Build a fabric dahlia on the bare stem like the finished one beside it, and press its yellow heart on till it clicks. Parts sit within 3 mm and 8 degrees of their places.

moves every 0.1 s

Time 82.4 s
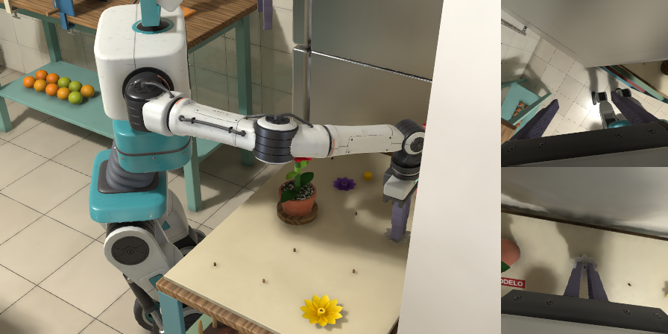C534 R579753552500600500445500417014e508676534 L507685711500600499511499401128e448637754

R480455512500503500500
R475453514501506501500
R473454515501507501500
R472455516500507501500
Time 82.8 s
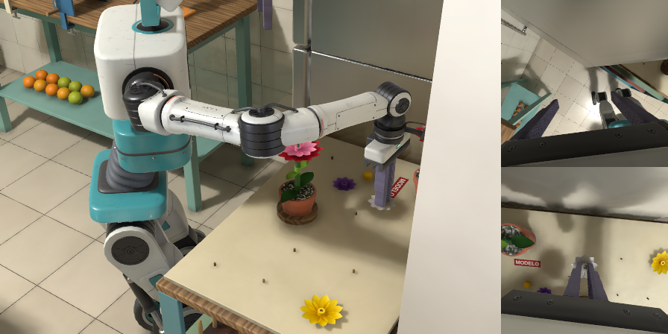C534 R569733558501600500438501422014e502666525 L507685711500600499511499401128e448637754

R471456517500507501500
R470456518500507501500
R468458518500507501500e489480493
R466460520501508501500
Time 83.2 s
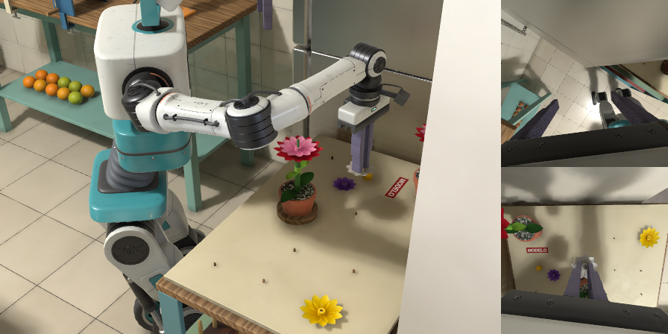C534 R555714566501600500430500429014e497658521 L507685711500600499511499401128e448637754

R463464521501507501500
R460470523500505501500
R460478523500504502500
R463488522500503502500
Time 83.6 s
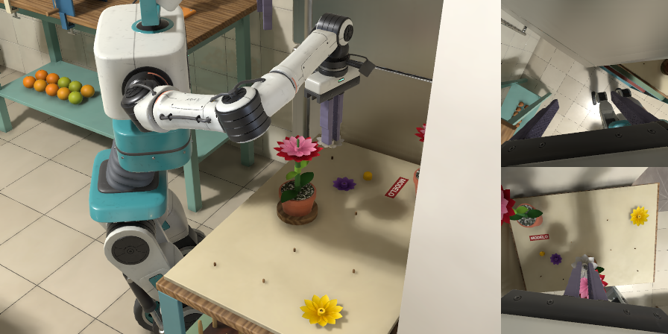C534 R539703576501600499425500434014e493652519 L507685711500600499511499401128e448637755

R471496517501502501500
R481500511
R490501506
R496500504
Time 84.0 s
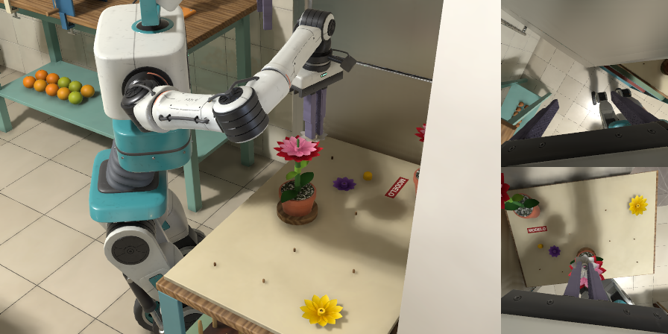C534 R532702580500600500424500435014e492652518 L507685711500600499511499401128e448637754

R498500502
R499500501
hold
hold
R493501504e498496500
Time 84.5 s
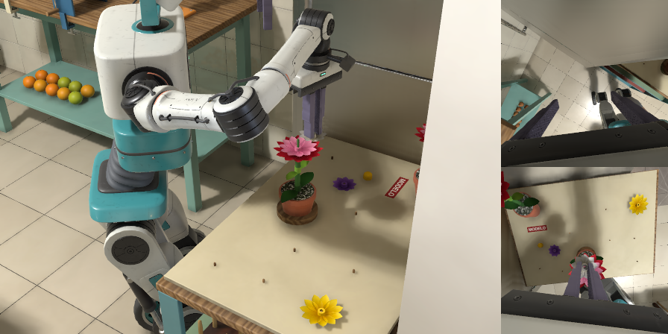C534 R531702580500600500424500435014e492652518 L507685711500600499511499401128e448637754

R485501507
R482501508
R484503507500499500500
R490504505
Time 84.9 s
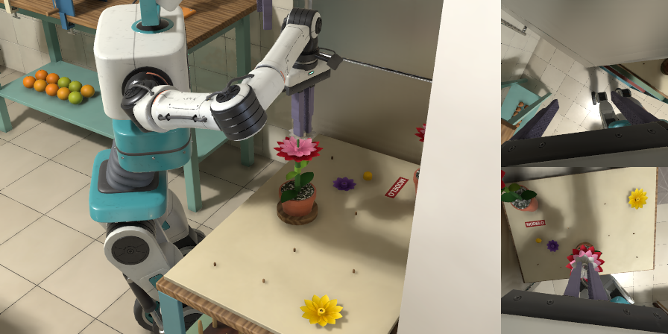C534 R524703584501600500424500435014e491650518 L507685711500600499511499401128e448637755

R495505502
R498507501
R500509500
R500512500
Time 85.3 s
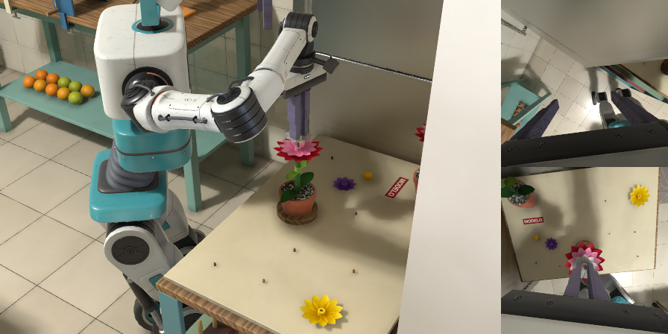C534 R523706584500600500424500434014e491652518 L507685711500600499511499401128e448637754

R500514500
R500511500
R500506500
hold
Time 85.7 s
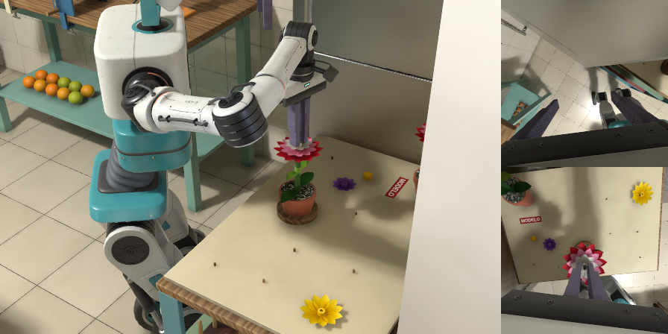C534 R523711584500600500424500434014e491653517 L507685711500600499511499401128e448637754

hold
hold
R500500500500500500513
hold
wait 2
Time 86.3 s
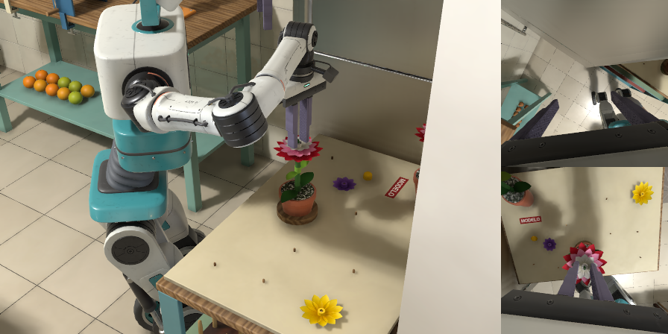C534 R523711584500600500424500435027e491653517 L507685711500600499511499401128e448637754

hold
hold
R500496500
R500488500
R508483505
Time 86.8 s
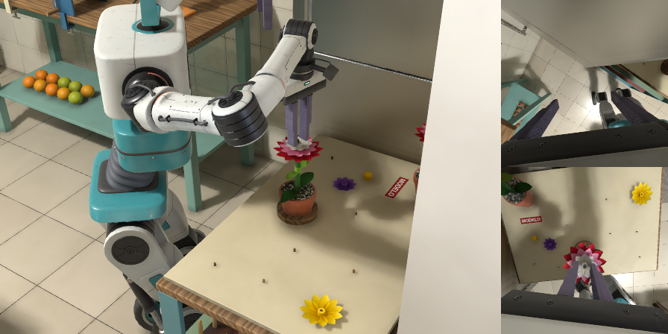C534 R523708584500600500424500434027e491653517 L507685711500600499511499401128e448637754

R522483515500501500500e514487521
R533492524e521488530
R538505528500501500500e524495534
R538518528500502500500
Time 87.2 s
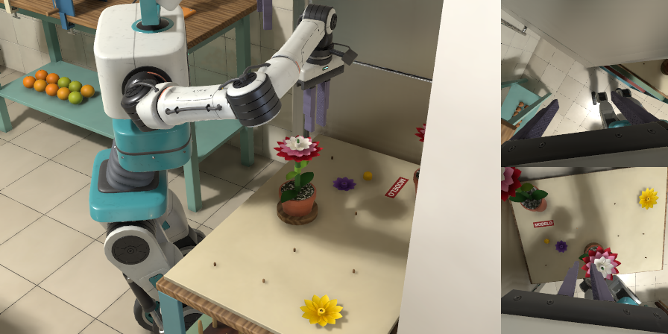C534 R536705593499600500424500435027e499649529 L507685711500600499511499401128e448637755

R537526526
R535532525500501499500
R533535524500501499500
R531537523500502499500
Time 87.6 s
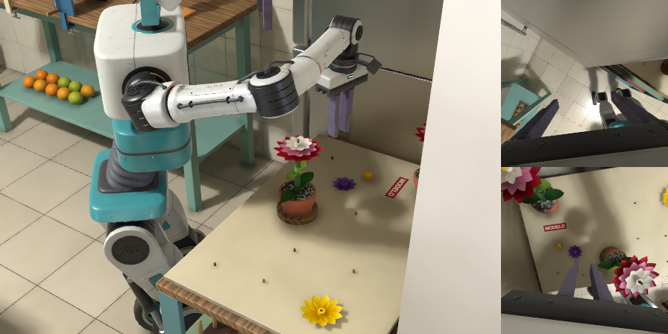C534 R551718604499600500422499437027e509654543 L507685711500600499511499401128e448637754

R530538522
R530539521501502498500
R529540521501502498500
R528540520500502499500
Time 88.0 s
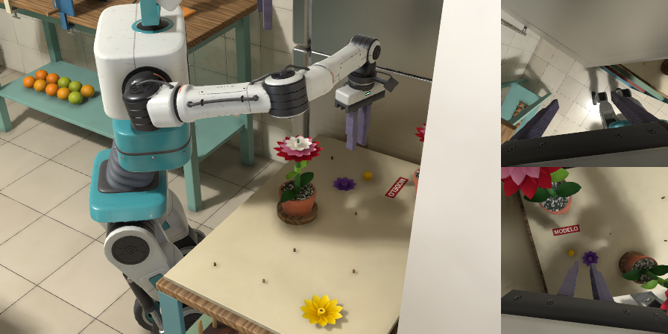C534 R564734613499600500420499439027e515663557 L507685711500600500511500401128e448637755

R526541519
R520537514
R512530508
R506520503
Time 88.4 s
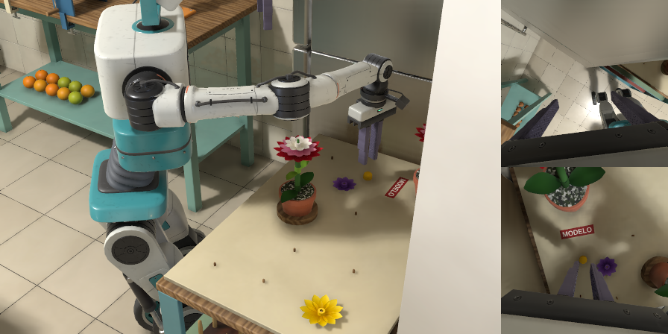C534 R572749619499600500420499440027e517673570 L507685711500600499511499401128e448637754

R502512501
R500507500
hold
hold
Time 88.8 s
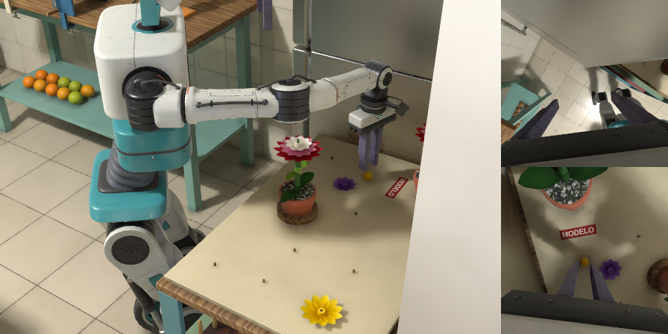C534 R573753620500600500420500440027e517675570 L507685711500600499511499401128e448637755

hold
R500505500500500500509
R500512500
R500517500
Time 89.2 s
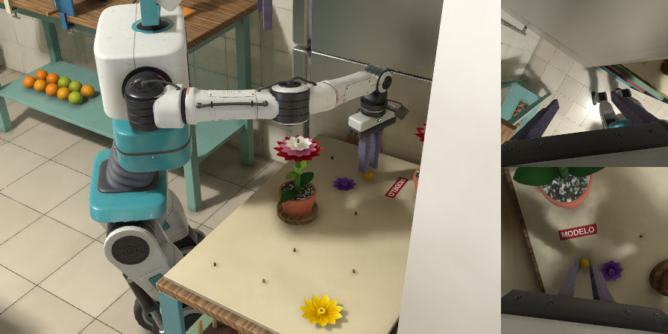C534 R573756620500600500420500440029e517676571 L507685711500600499511499401128e448637755

R501518499
R501514499
R500509500
hold
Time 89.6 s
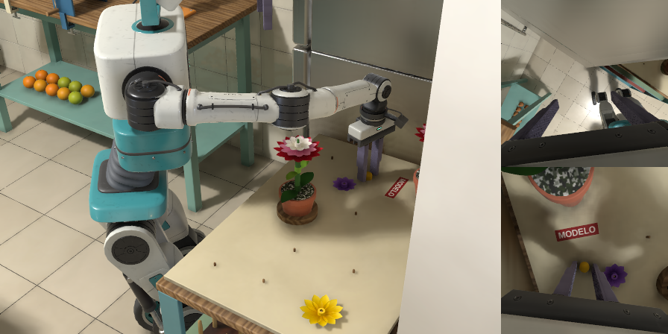C534 R573762619500600500420500440036e517679571 L507685711500600499511499401128e448637755

R500501500
hold
hold
R500500500500500500477
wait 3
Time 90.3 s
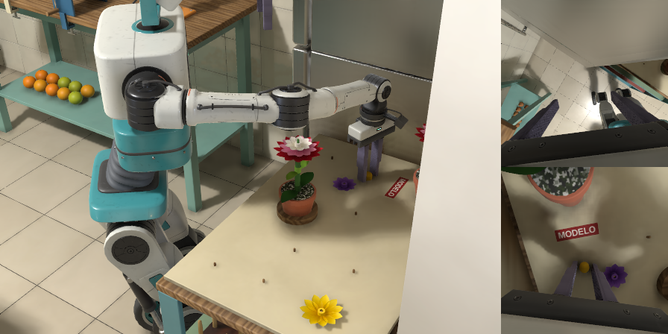C534 R573762619500600500420500440024e517679571 L507685711500600499511499401128e448637755

hold
hold
R500495500
R500487500
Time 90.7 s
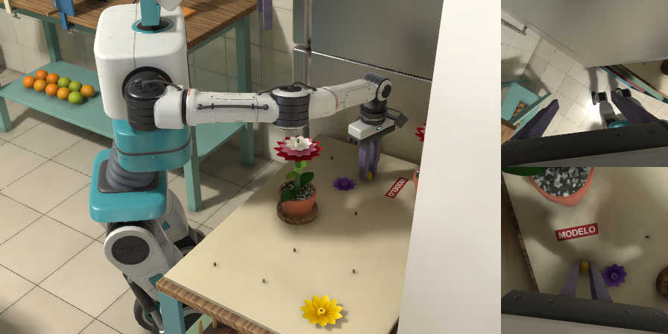C534 R573760619500600500420500440023e517679571 L507685711500600499511499401128e448637755

R496475497
R488463490e499474476
R482455484e496468466
R477454481
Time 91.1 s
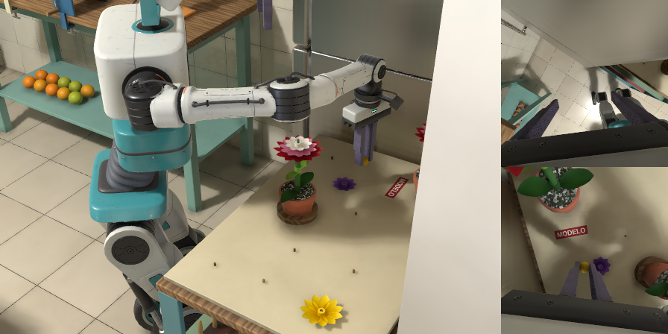C534 R567744615501600500420501440023e517669562 L507685711500600499511499401128e448637755

R475455480
R473455479
R473456478
R472457477
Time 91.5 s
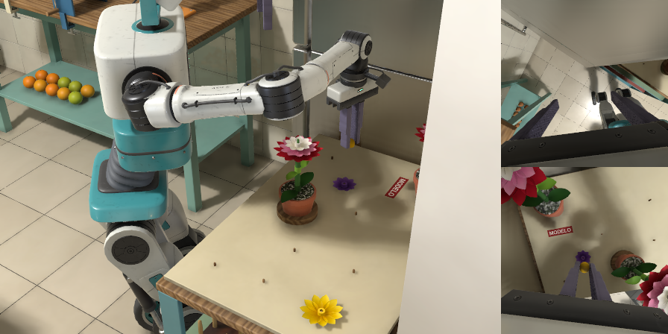C534 R556724606501600500420501440023e512658547 L507685711500600499511499401128e448637755

R470459476
R469461474
R467465472e478484469
R464469470e476487468
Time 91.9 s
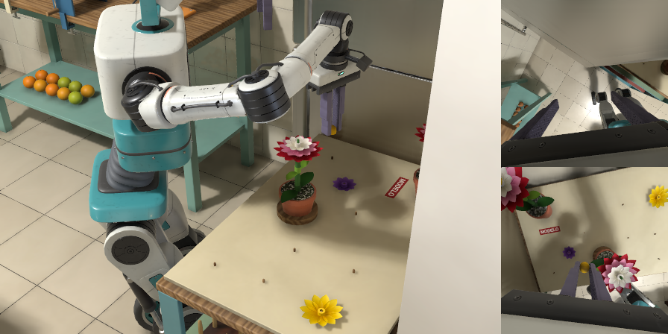C534 R542708594501600500420501440023e503651533 L507685711500600499511499401128e448637755

R464478471e476494468
R467488473e478500471
R474496478e482503477
R483499486
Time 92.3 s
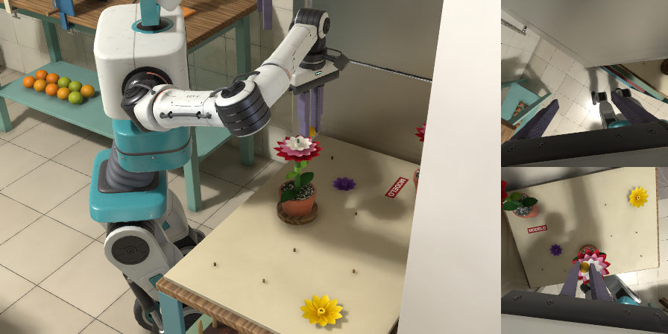C534 R529703584501600500420501440023e493650520 L507685711500600499511499401128e448637755

R491500493
R496501497
R498501498
hold
